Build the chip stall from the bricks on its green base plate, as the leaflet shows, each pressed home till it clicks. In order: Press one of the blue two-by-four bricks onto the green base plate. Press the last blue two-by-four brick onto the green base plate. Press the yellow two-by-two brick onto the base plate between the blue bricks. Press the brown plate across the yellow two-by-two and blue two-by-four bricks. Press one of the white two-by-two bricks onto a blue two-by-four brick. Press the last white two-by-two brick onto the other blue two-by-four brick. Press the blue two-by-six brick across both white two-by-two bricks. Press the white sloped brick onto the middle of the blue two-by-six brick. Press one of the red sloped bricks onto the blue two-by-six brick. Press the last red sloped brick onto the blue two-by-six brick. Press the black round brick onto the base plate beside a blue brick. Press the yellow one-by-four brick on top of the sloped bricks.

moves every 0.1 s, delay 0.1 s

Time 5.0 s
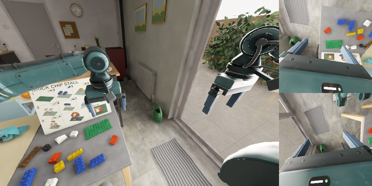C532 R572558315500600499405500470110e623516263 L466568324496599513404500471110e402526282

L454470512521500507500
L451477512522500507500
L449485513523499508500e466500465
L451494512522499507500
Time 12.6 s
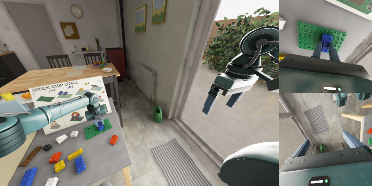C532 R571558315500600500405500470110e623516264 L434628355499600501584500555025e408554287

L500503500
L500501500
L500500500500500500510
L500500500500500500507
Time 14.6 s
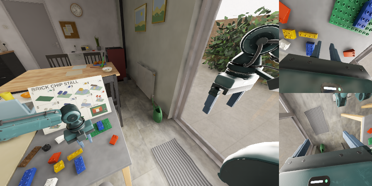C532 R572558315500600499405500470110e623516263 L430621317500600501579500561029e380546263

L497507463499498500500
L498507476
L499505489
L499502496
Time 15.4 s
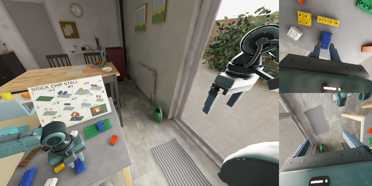C532 R572558315500600499405500470110e623516263 L428625300500600501577500564029e373548253

L499510501
L500506500
L500504500e501498502
L500503500500499500485
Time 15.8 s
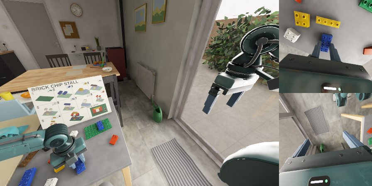C532 R572558315500600499405500470110e623516263 L428628300500600501577500564029e374549253

L500502500
L500502500
hold
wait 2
L500489500
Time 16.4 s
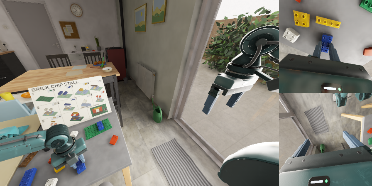C532 R572558315500600499405500470110e623516263 L428629300500600501576500565025e374549254

L499477503499501500500
L497473519500502500500
L494478538500503500500
L492487551500503500500
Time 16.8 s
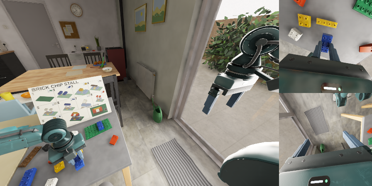C532 R572558315500600499405500470110e623516263 L427620305500600500578500563025e375545256

L490495555500504500500e519498529
L490500556501504500500e522499530
L490500556501504500500
L491504554501504500500
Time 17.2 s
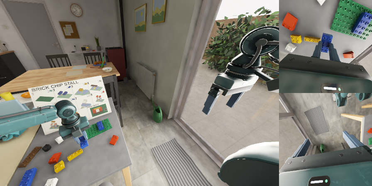C532 R572558315500600499405500470110e623516263 L424619328500600500581500559025e384545269

L491509548501504501500
L494515532
L497517515
L498513505
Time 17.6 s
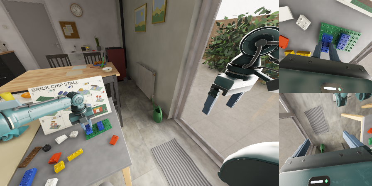C532 R572559315500600499405500470110e623516263 L421623345500600500583501555025e394550277

L499507501
hold
hold
hold
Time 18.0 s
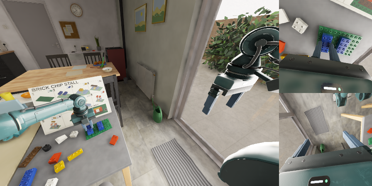C532 R572559315500600499405500470110e623516263 L421626346499600500583500555025e394551278

L499501500500501500500
L499502501
hold
L500502500
L500503499
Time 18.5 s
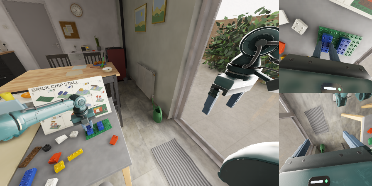C532 R572559315500600499405500470110e623516263 L421626346499600500584500555025e394552278

L500505500
L500508500
L500512500
L500516500
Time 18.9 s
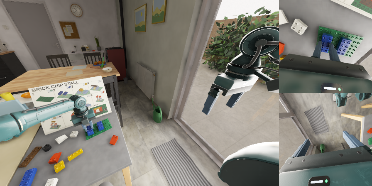C532 R571559315500600499405500470110e623516263 L421628346499600500584500555025e394553278

L500517500
L500517500
hold
hold
L500510499
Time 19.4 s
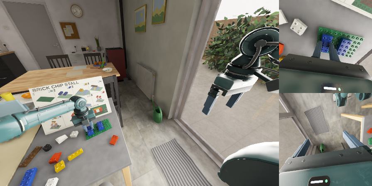C532 R571559315500600499405500470110e623517264 L420628347499600500584500555025e395553279

L500503499e498497499
L500501500e500496501
L500500500500500500510
L500500500500500500507
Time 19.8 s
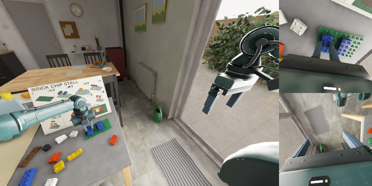C532 R572558315500600499405500470110e623516263 L421628346499600501584500555025e394552278

hold
hold
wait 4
L499492493
L496485484500499499500
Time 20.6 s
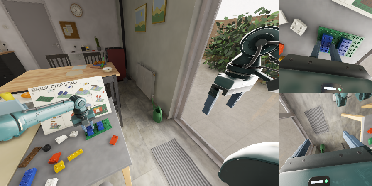C532 R572558315500600499405500470110e623516263 L421628345499600500584500555032e393551277

L490486470500497499500
L486492457499495500511
L484497450499495500500
L484499449499495500500e469493459
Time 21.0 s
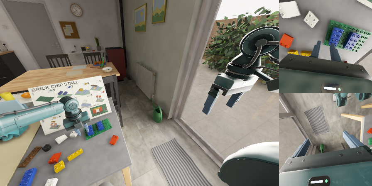C532 R572558315500600499405500470110e623516263 L416622332499600501581500559038e380548264

L484500448499495500500e472493457
L484501449499495499500e476494457
L485503452499495499500e480498457
L487505458499496500500
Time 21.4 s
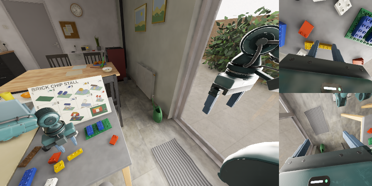C532 R572558315500600499405500470110e623516263 L409622310500600500577500564043e370545246

L490507469499497500500
L494507480500498500500
L497504491500499500500
hold
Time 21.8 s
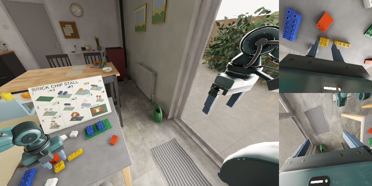C532 R572558315500600499405500470110e623516263 L405624299500600500574500567043e367546238

hold
hold
hold
L500510500
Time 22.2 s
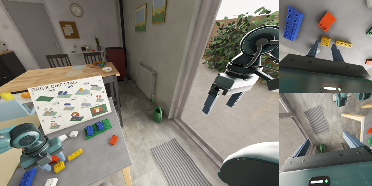C532 R572558315500600499405500470110e623516263 L405625298500600500574500567043e367546237

L499518500
L499518500
L499511500500500500477
L500507500
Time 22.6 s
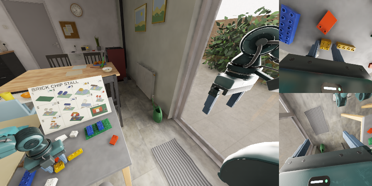C532 R572558315500600499405500470110e623516263 L405631299500600500574500567043e367548238

L500504500
hold
hold
hold
L500488500
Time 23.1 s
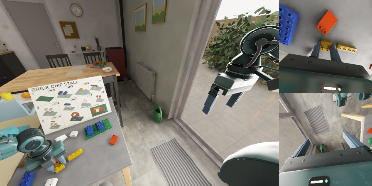C532 R572558315500600499405500470110e623516263 L405632299500600500574500567030e368549239

L502476503500498500500
L509473517500486500500
L516479532500473500500e510493531
L521487542500466501500e516496542
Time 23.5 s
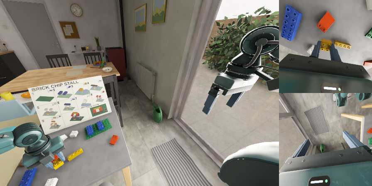C532 R572558315500600499405500470110e623516263 L407623303500600500564500577030e369546244

L522493545500464501500e520500544
L523496545500462500500e523502543
L522496545500462500500e525502540
L522495546501462500500e528501539
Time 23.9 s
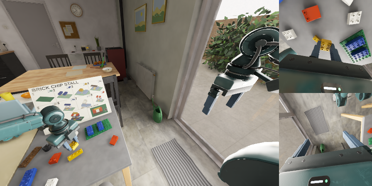C532 R571558315500600499405500470110e623516263 L417620322500600499516501599030e379546262

L522496545501463500500
L521500543501464500500
L519505539501467500500
L514510528501476501500
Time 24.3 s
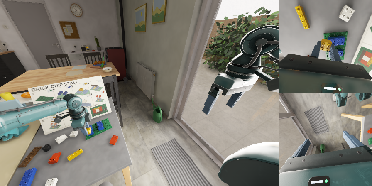C532 R572558315500600499405500470110e623516263 L426620340501600500463501593030e392548276

L509513518501485501500
L504510508501492500500
L501506502
L499502500500500500500
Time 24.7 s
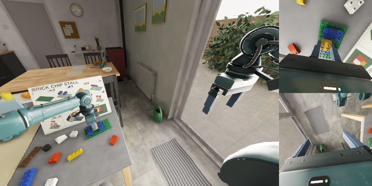C532 R572558315500600499405500470110e623516263 L430624346500600501445500584030e397551280

hold
L500500500
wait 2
L500501500
L500502501
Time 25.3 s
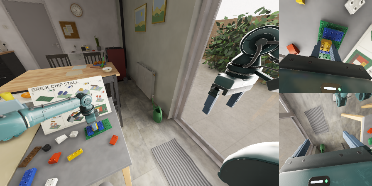C532 R572558315500600499405500470110e623516263 L430624347500600500445500584030e397551280

L500503501
L500503500
L500503500
L499504500
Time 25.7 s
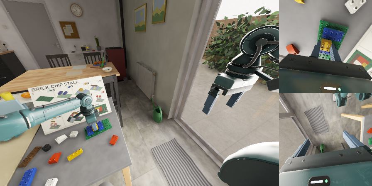C532 R572558315500600499405500470110e623516263 L430625347500600500445500584030e398552280

L499506500
L499509500
hold
hold
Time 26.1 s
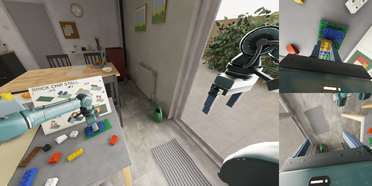C532 R571558315500600499405500470110e623516264 L430626347501600500446500584030e398553281

hold
L499503500
L499498500
L500497500
L500497500
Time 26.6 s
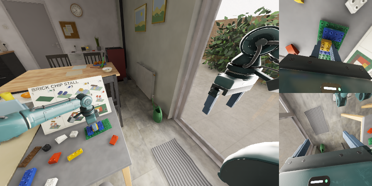C532 R572558315500600499405500470110e623516263 L430625347500600500445500584030e398552280

L500499500500500499500
L500501500
L500503500
L500504500
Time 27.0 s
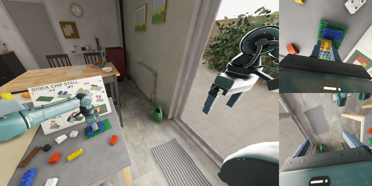C532 R572558315500600499405500470110e623516263 L430625347501600500445500584030e398552280

L500506500
L500508500
hold
L500502500
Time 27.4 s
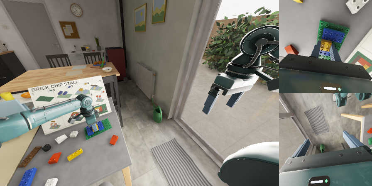C532 R572558315500600499405500470110e623516263 L430628347501600500445501584030e398554280

hold
hold
L500502500
L500503500
L500503500
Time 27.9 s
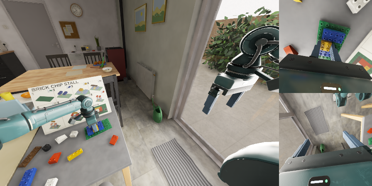C532 R572558315500600499405500470110e623516263 L430629347501600500445500584030e398554280

L500502500
L500503500
L500504500e501498501
L500507500
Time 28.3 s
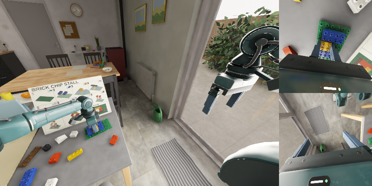C532 R572558315500600499405500470110e623516263 L430630347501600500445500584030e398555280

L500509499
L500512499
L500512499
L500513499
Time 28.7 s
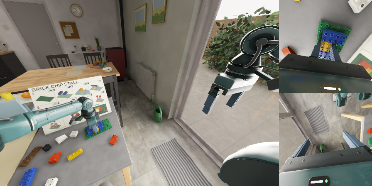C532 R571558315500600499405500470110e623516264 L430630347501600501445500584030e399554281

hold
hold
L500507499
L500502499
L500501499
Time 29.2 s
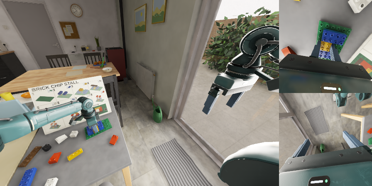C532 R571558315500600499405500470110e623516263 L430630347501600501445500584030e399554280

L500501500500500500511
hold
L500500500
hold
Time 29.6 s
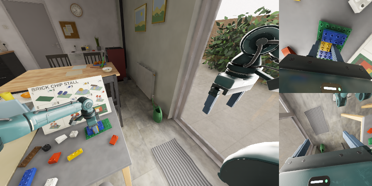C532 R572558315500600499405500470110e623516263 L430631347501600501445500584041e399554280

hold
hold
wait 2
L500487500
L498475498500499500500
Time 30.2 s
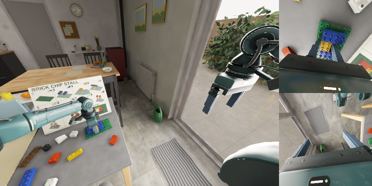C532 R572558315500600499405500470110e623516263 L430630347501600501445500584041e399554280

L486469492500494500500
L472473484499488500500
L459482479500483500500e469486474
L453493475500480500488e468492469
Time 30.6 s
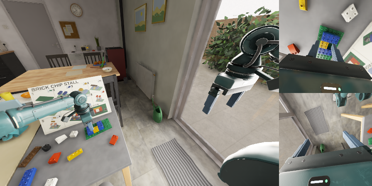C532 R572558315500600499405500470110e623516263 L424619344501600501438500579041e392549276

L450499473499479500500e470495466
L449501472499479500500e473497466
L449501472499479500500e476497465
L449501473499479500500e479499465
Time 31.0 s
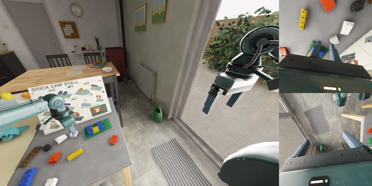C532 R571558315500600499405500470110e623516263 L403617333500600501418500557029e379546262

L450500473500479500500e482497467
L449501473500478500500
L450499473500478500500
L450502473499479500500
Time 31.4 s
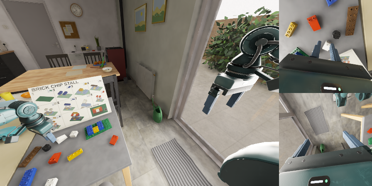C532 R572558315500600499405500470110e623516263 L378618320500600501403500524029e369546245

L453506475499481500500
L460512479499483500500
L476516487500490501500
L491517495500496501500
